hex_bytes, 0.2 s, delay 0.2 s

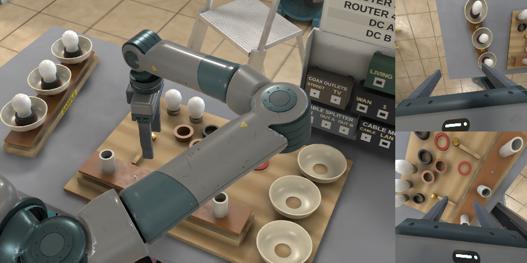R -115 922 920, 0 100 -1, -14 -1 -99, 81. L -591 713 1193, 0 100 0, 91 0 -43, 128. Base. Camera 1917, 0 70 72, 100 1 0

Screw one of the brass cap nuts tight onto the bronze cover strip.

87565A9097FB7F134AB78800800800800800800000800800800
